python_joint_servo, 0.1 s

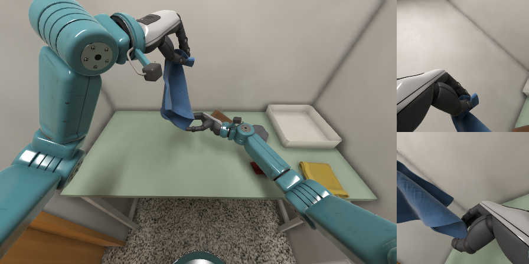R joints 40 15 -31 70 119 -47 4, 556 2 987, -28 96 5, 96 28 0, 32, tips 15 23 124, 21 70 125, 4 70 125. L joints 70 13 -34 118 30 -78 29, 538 -4 1243, 55 -38 -74, -61 42 -67, 2, tips 17 -35 125, 22 -52 126, 6 -52 127. Torso joints 309. Base. Head -5 46. Camera 148 -7 1365, 69 -6 -72, -9 -100 0
right.servo_j([0.699, 0.270, -0.545, 1.222, 2.071, -0.815, 0.067])
right.gripper.move(0.032)
right.move_thumb(0.015, 0.023, 0.124)
right.move_index(0.021, 0.070, 0.125)
right.move_middle(0.004, 0.070, 0.125)
left.servo_j([1.226, 0.232, -0.599, 2.062, 0.524, -1.370, 0.505])
left.gripper.move(0.002)
left.move_thumb(0.017, -0.035, 0.125)
left.move_index(0.022, -0.052, 0.126)
left.move_middle(0.006, -0.052, 0.127)
torso.move(0.309)
base.move(0.000, 0.000, 0.000)
head.move(-0.088, 0.803)

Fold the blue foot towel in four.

left.servo_j([1.226, 0.232, -0.599, 2.062, 0.525, -1.369, 0.504])
left.gripper.move(0.000)
left.move_thumb(0.019, -0.070, 0.108)
left.move_index(0.019, -0.027, 0.114)
left.move_middle(0.005, -0.037, 0.119)
